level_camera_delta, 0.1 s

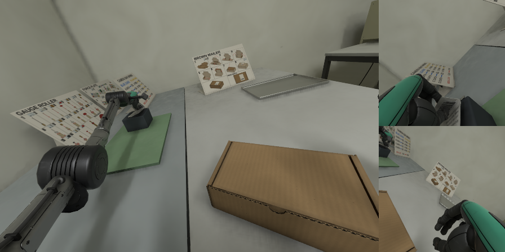R 260 130 169, -4 91 42, -7 -42 90, 11, tips 15 34 124, 23 60 125, 6 60 126, -10 40 66, -21 39 59. L -344 200 735, -21 83 52, 0 54 -84, 0, tips 15 -42 122, 17 -54 124, 6 -45 63, -10 -41 57, -22 -41 51. Base. Head 29 2. Camera 1033, -11 46 88, 97 24 0

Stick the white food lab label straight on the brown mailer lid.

R500500500500500500499t500500500i501500500m500500500r500500500l500500500 L500494497500500500501t503481492i504519492m500500501r499498500l500500501 B500500500
